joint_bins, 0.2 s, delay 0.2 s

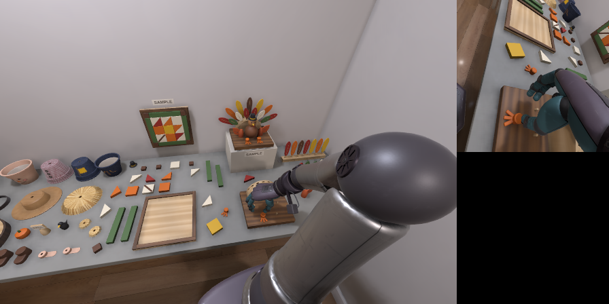R joints 77 15 36 126 36 54 -123, 330 -115 74, 0 0 -100, 56 83 0, 34, tips 15 23 124, 24 71 125, 7 71 125, -10 40 66, -21 39 59. Torso joints 545. Base. Head -20 40. Camera 21 124 681, 72 -26 -64, -34 -94 0

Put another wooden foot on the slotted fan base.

107 130 140 136 155 86 150 90 128 128 128 128 128 128 128 128 128 128 128 128 128 128 128 128 128 128 128 128 128
